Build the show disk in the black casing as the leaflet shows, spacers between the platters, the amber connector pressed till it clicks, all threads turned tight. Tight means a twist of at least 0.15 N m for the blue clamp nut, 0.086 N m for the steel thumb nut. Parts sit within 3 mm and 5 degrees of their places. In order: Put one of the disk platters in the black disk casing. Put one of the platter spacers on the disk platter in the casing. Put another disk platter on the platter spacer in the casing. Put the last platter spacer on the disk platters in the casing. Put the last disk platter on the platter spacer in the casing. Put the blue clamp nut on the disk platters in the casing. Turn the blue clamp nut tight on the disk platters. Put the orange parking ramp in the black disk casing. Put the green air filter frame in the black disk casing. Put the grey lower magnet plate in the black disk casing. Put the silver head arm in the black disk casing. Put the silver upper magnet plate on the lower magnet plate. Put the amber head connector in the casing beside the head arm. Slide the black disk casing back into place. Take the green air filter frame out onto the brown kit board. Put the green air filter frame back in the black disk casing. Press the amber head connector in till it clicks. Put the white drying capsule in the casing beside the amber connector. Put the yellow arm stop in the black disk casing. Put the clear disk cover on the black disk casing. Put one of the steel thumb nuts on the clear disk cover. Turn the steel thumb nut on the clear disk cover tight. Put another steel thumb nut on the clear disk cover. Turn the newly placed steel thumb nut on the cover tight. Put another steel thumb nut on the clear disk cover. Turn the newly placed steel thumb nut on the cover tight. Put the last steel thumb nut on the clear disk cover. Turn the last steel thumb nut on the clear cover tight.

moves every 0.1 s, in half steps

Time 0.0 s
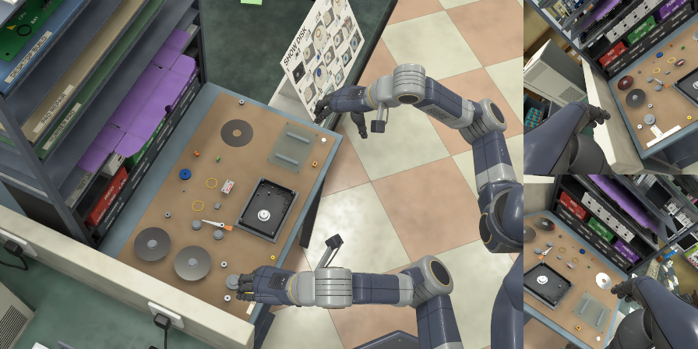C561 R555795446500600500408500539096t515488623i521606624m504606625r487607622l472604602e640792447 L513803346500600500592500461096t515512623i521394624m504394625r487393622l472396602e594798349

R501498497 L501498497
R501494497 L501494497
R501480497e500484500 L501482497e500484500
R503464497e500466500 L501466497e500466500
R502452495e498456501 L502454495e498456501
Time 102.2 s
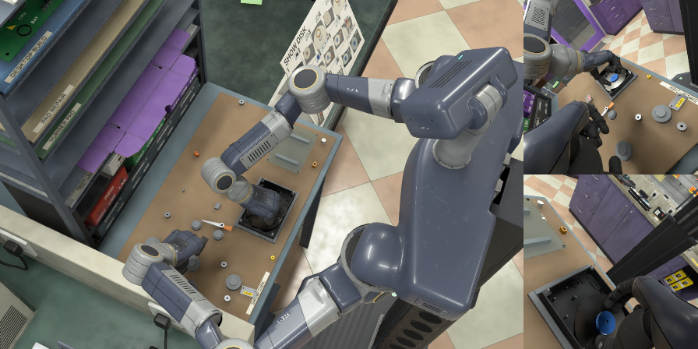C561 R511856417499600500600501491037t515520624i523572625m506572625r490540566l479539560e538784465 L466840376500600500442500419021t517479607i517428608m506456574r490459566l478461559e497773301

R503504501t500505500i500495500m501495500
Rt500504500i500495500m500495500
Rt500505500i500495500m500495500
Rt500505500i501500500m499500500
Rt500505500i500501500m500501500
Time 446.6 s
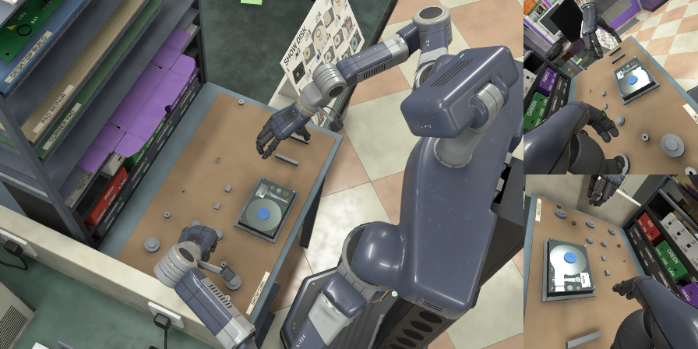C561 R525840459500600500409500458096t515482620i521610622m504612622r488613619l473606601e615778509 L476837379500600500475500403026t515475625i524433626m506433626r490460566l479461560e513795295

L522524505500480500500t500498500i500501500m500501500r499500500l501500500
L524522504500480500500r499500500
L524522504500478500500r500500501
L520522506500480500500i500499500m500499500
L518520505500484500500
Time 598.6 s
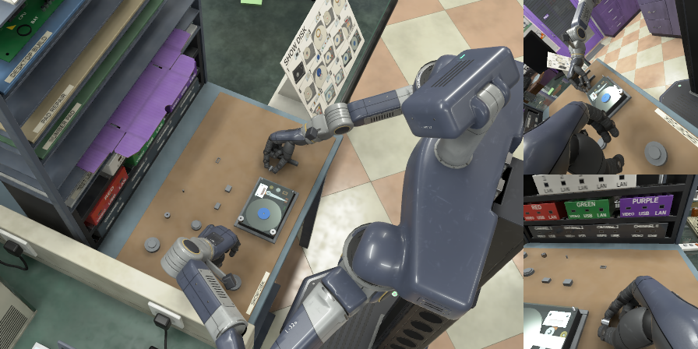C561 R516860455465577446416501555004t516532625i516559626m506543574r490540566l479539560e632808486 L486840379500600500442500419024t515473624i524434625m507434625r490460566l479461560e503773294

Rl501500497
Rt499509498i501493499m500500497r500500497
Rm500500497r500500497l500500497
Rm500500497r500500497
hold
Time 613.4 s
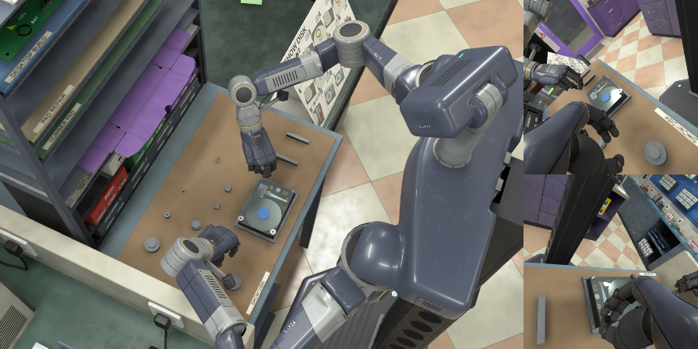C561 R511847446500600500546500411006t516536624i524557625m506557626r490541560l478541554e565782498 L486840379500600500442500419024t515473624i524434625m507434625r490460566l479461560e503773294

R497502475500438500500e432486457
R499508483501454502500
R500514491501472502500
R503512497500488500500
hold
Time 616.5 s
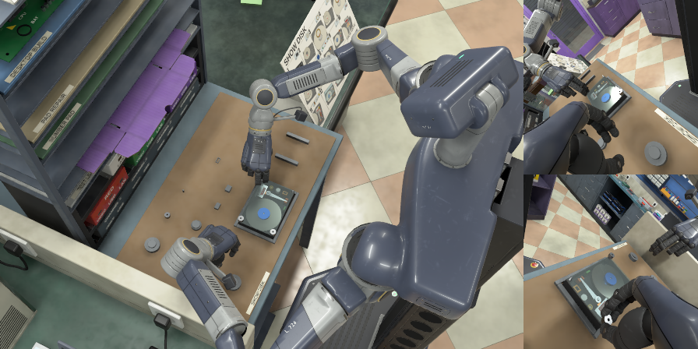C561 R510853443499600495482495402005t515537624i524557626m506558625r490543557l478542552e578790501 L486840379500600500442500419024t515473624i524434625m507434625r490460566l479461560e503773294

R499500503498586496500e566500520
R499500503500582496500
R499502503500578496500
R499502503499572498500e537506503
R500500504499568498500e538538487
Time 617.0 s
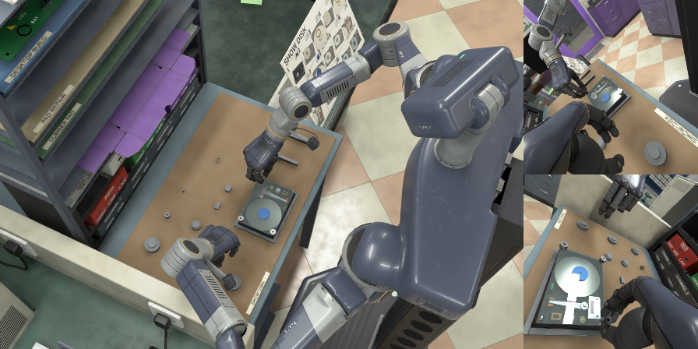C561 R510853443499600494420496440006t515536624i523557625m506557625r490543557l478542552e593789505 L486840379500600500442500419024t515473624i524434625m507434625r490460566l479461560e503773294

R500500504500566496500
R500502504500568496500
R500500504501572497500
R500500504502582495500
R501502506502592495500
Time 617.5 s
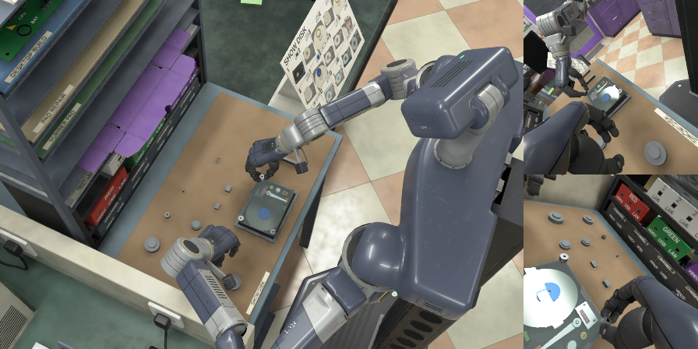C561 R510853443499600494400500506006t515535624i523556625m506556625r490543557l478542552e601809493 L486840379500600500442500419024t515473624i524434625m507434625r490460566l479461560e503773294

R501500506502594495500
R501500506502592495500
R503502505501588493500e448542421
R504500505501580493500
R504500505503550497500
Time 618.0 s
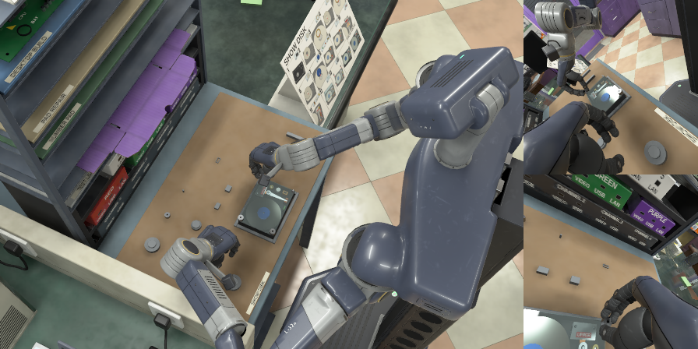C561 R509853443499600494434504575006t514534624i523555625m506556625r490543557l478542552e591825470 L486840379500600500442500419024t515473624i524434625m507434625r490460566l479461560e503773294

Rt502513497i500497499m500496499r499500499l500500499
hold
hold
R503502501505494497500t501510497i499498499m500497498
R504502498512486497500t500503499i499499500m500499499
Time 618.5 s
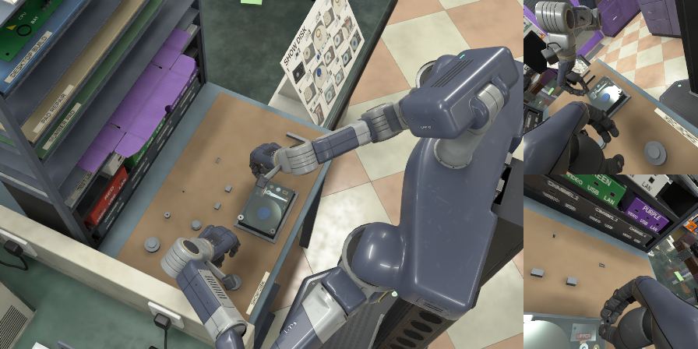C561 R510853443499600497434501575006t515534625i524556625m507556625r489543556l478542551e589825469 L486840379500600500442500419024t515473624i524434625m507434625r490460566l479461560e503773294

R504502498510476498500t499499500i500501500m500501500e500492520
R504502498504464498500t499497500i500502500m500502500
R503500501499440498500t499496500i500503500m500503500
R502500499499416498500t500496500i500504500m500505500e544460572
R504500500500404500500t500495499i500507500m500508500r501498503l500499501
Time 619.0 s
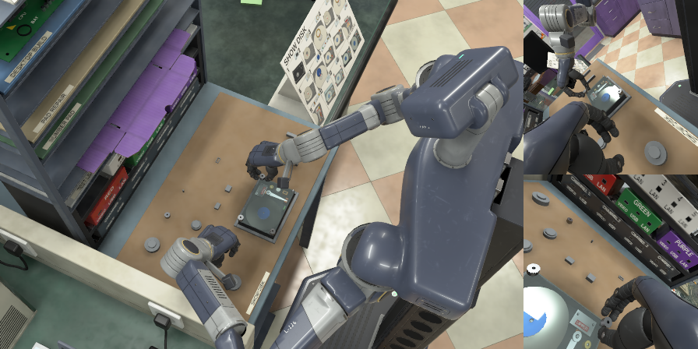C561 R509853443500600500408500539014t515530625i523559625m507559625r489543556l478542551e595820480 L486840379500600500442500419024t515473624i524434625m507434625r490460566l479461560e503773294

R506500499500402500500t500498499r501498506l501498505e525420597
R504500500500410500500r500499505l501498504
R503500501497420499500i500502500r500499503l501498506
R502500499497426499500r500500502
R502498499498430501500r500500502l500500504
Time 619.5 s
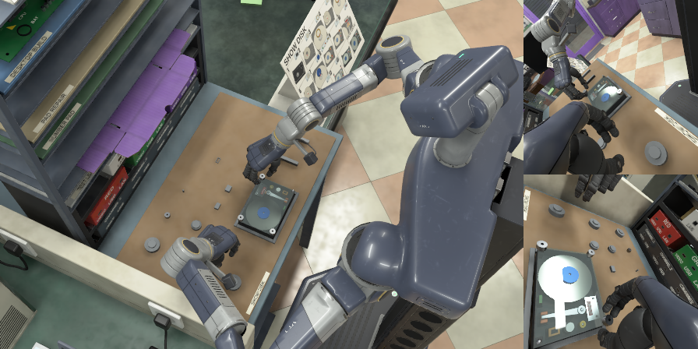C561 R510854443500600501412501453022t515528624i523565625m507566625r490541562l479539558e596797501 L486840379500600500442500419024t515473624i524434625m507434625r490460566l479461560e503773294

R500498500500432500500r500500502l500500502
R500498500500432500500r500500502
R499498498498430501500r500500502
R499496498498424501500r500500502
R501496497500416500500
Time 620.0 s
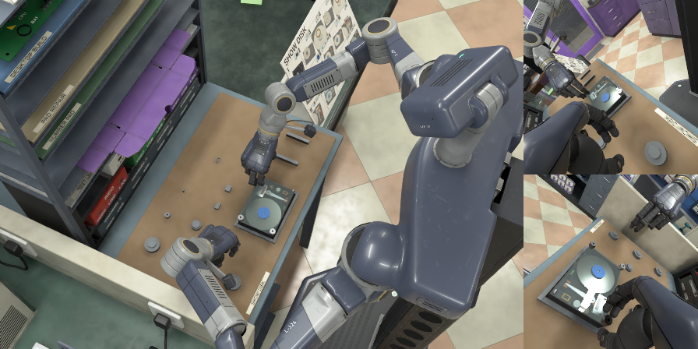C561 R510853444500600501454501411022t515528624i523565625m507566625r490541565l478539559e585786505 L486840379500600500442500419024t515473624i524434625m507434625r490460566l479461560e503773294

R504498498500410500500
R504500498499404498500
R501500497499398498500e402484459
R499498498500394500500
R500498500501394502500e403474443
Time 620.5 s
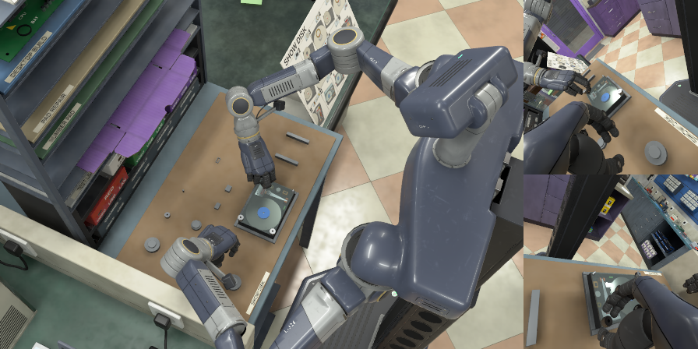C561 R510853443500600500552500415022t515528624i523565625m507566625r490541566l478539559e562785495 L486840379500600500442500419024t515473624i524434625m507434625r490460566l479461560e503773294

R502500499500394500500
R503500501500396500500t500503500i500497500m500496500e421474435
R503498501503410501500t500504500i500496500
R503498501503430501500i500496500m500495500
R503500501500452500500t500503500i500496500m500495500
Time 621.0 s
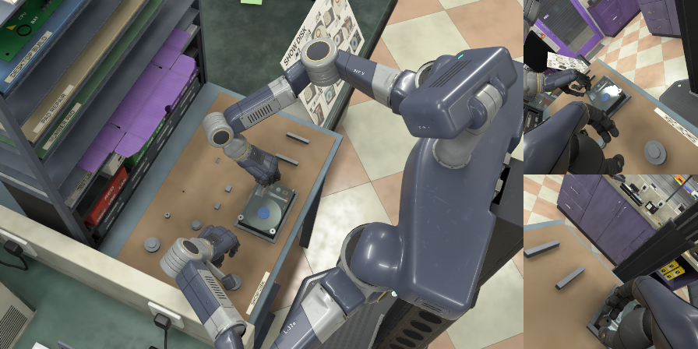C561 R510853443500600500598500480015t515532624i524561625m507561625r490541566l478539559e545779481 L486840379500600500442500419024t515473624i524434625m507434625r490460566l479461560e503773294

R503500501500470500500t500503500i500496500m500495500
R503500503501484502500t500503500i500496500m500495500
R503500501501492502500t500504500i500495500m500495500
R503500501502500499500t500499500i500495500m500495500
R503500501500508500500t500501499i500499499m499499499e497496499
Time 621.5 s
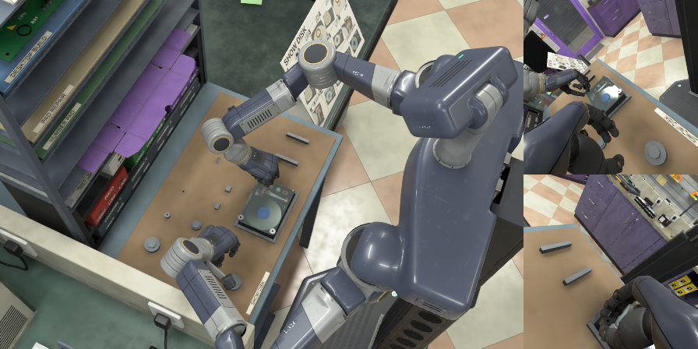C561 R510853443500600500600500490008t515533624i524556626m507555626r490541566l478539559e543778479 L486840379500600500442500419024t515473624i524434625m507434625r490460566l479461560e503773294

R503500501500524500500t501507498i499498499m499497498r500500499l501500499e506500508
R501500502500544500500t501513496i499497498m499496497r500500497l501500497
R503500501500572500500t501509498i499497499m500496498
R504500500498594501500i499496498r500500497e556520554
R504498500499604503500r500500497l501501497
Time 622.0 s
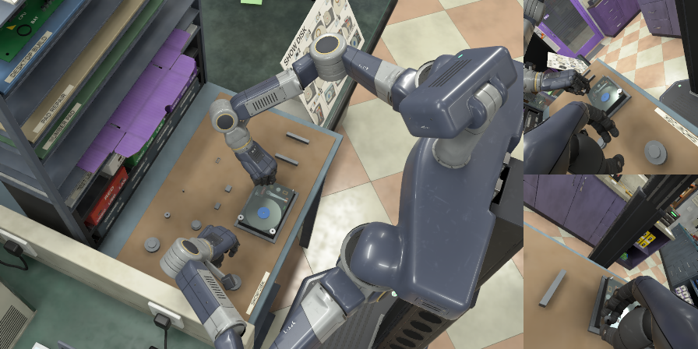C561 R510853443500600500581500442006t515535624i524557625m506556625r490540563l479539556e551781487 L485840379500600500442500419024t515473624i524434625m507434625r490460566l479461560e503773294

R504498500500606500500t501509497m500496498e583524561
R503500501500606500500t501511497i499495499m500495498r500500497
R503500501500606500500t502512497r500500497l500500498e596520550
R503498501499602503500l500500498
R504498500499596503500t502511496i499494498m499494497r500501498e585510531
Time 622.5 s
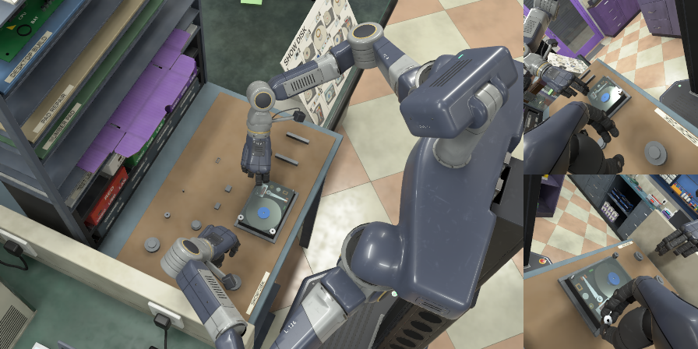C561 R510853443500600501485501401006t515535624i524557625m507556625r491540558l479540552e575787501 L486840379500600500442500419024t515473624i524434625m507434625r490460566l479461560e503773294

R504500500500590500500r499501498l500501499
R503500501500584500500e553490520
R502500499501576502500
R504500498500570500500r500501499l500501499e537512503
R504498498498568501500e542550485
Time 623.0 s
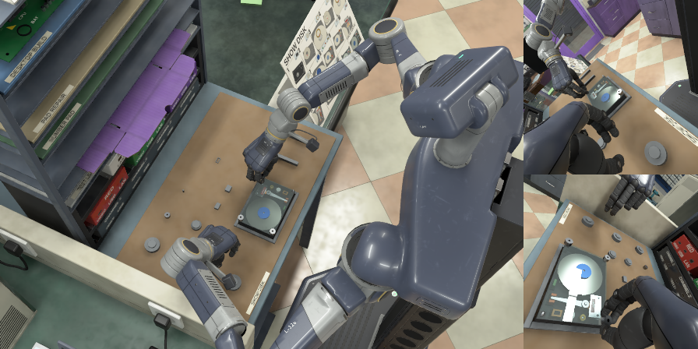C561 R510853443500600500422500437005t515535624i524556625m506555625r490542556l478541551e590787506 L486840379500600500442500419024t515473624i524434625m507434625r490460566l479461560e503773294

R504500498500568500500
R504500498500568500500
R502498499500572500500
R502498499502584499500
R502500499502592499500
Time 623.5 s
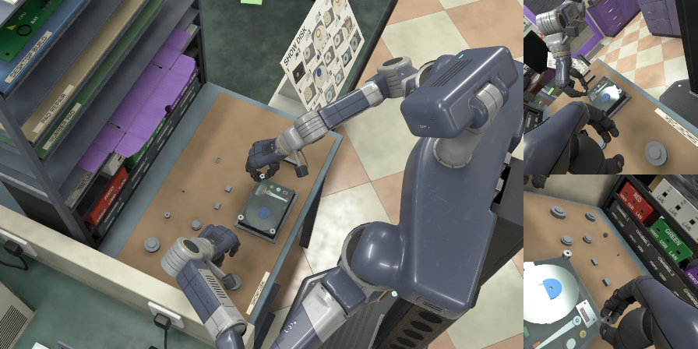C561 R510853443500600499400500504006t515535624i524556625m506555625r490542556l478542551e598808493 L486840379500600500442500419024t515473624i524434625m507434625r490460566l479461560e503773294

R502498499502594499500
R502498499502594499500
R502500499502590499500e449544418
R504500500502580499500
R504500500502548499500
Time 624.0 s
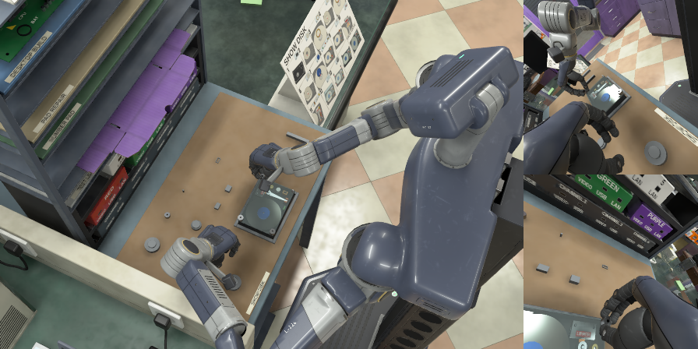C561 R510853443499600500433500574006t515535624i524556625m506555625r490542556l478542551e589824471 L486840379500600500442500419024t515473624i524434625m507434625r490460566l479461560e503773294

hold
hold
R503500501499496498500t501509498i499496499m500497499r500501500
R502500499499488498500t500503499i500499499m500499499
R502500499502476499500t500499500i500501500m500501500r500499500
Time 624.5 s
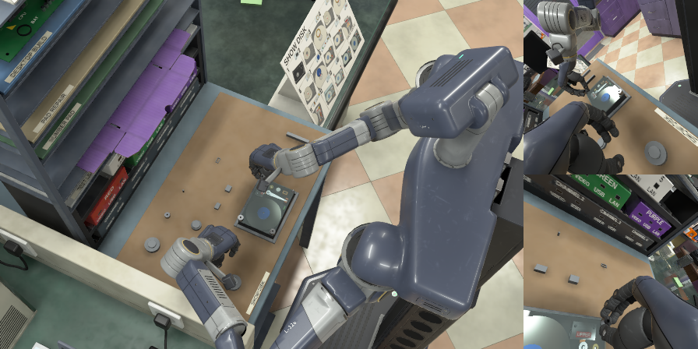C561 R510853443500600500432500573006t515534624i524556625m506555625r490543556l478542551e588824470 L486840379500600500442500419024t515473624i524434625m507434625r490460566l479461560e503773294

R502500499500464500500t500498500i500502500m500502500r500499500e524490528
R503498501500440500500t500497500i500503500m500503500
R503498501500418500500t500496500i500505500m500504500e543460575
R504500500500406500500t500494500i500507500m500509500r500500503l500500503
R504500500500402500500t500496500m500507500r500499504l500499503
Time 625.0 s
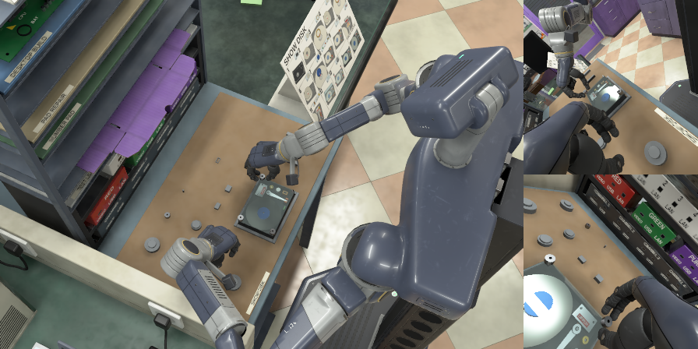C561 R510853443500600501402500519017t515529624i524561625m506561625r490542557l478541551e598816485 L486840379500600500442500419024t515473624i524434625m507434625r490460566l479461560e503773294

R504498500497410499500t500499500i500504500r500499508l501498506
R503500501497420499500l500499504e484408576
R500500500498428501500l500500503
R500498500498434501500r500500502l500500502
R502498499500434500500
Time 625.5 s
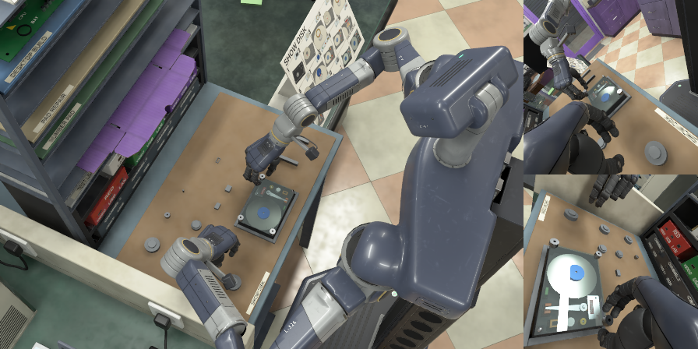C561 R510854443500600501419501442022t515528624i524565625m506565625r490540565l478540558e594793504 L486840379500600500442500419024t515473624i524434625m507434625r490460566l479461560e503773294

R500498500500432500500r500500501
R500498500497428499500l500500501
R500496500497424499500
R501496497498416501500l500499501
R503498497500410500500
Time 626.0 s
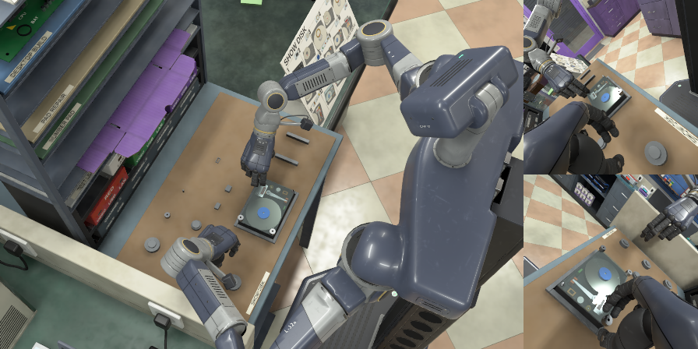C561 R510853443500600500478500402022t515528624i524565625m506565625r490540566l478539559e582787504 L486840379500600500442500419024t515473624i524434625m507434625r490460566l479461560e503773294

R501500497500404500500e414494467
R502500499500398500500
R502498499500396500500e402478450
R502498499500394500500
R502500499500394500500e411474435
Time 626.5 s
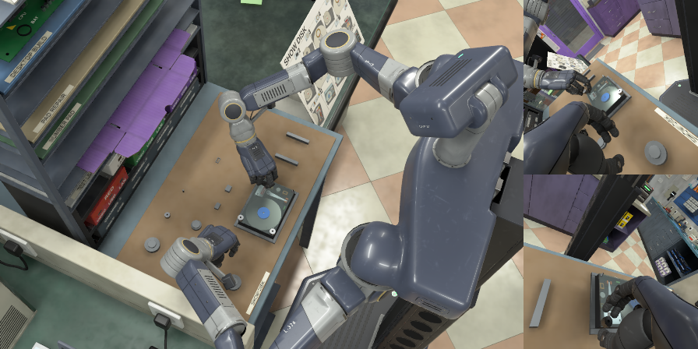C561 R510853443500600499569499427022t515528624i524565625m506565625r490540566l478539559e557783492 L486840379500600500442500419024t515473624i524434625m507434625r490460566l479461560e503773294

R502500499501396502500t500503500i500497500m500497500
R503498501501410502500t500504500i500496500m500496500
R503498501502430499500e458480458
R503500501502454499500t500503500i500496500m500496500
R501500502501472502500t500503500i500496500m500496500
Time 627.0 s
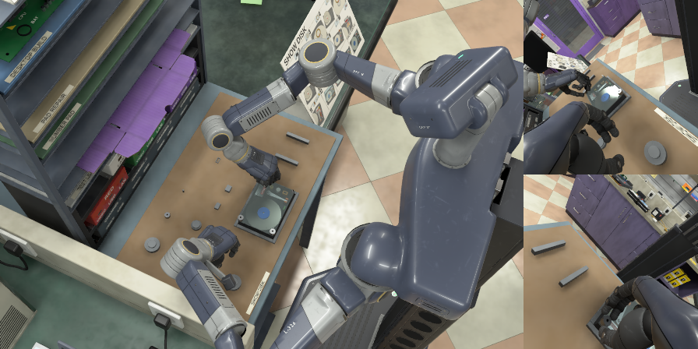C561 R510853443500600500599500486013t515532624i524560625m506560625r490540566l478539559e544778480 L486840379500600500442500419024t515473624i524434625m507434625r490460566l479461560e503773294

R503500503500484500500t500503500i500496500m500496500
R503500501500492500500t500503500i500496500m500496500
R503500501500500500500t500499500i500496500m500496500
R504500500500508500500m500496500
R504500500500524500500t501504499i499499499m500499499
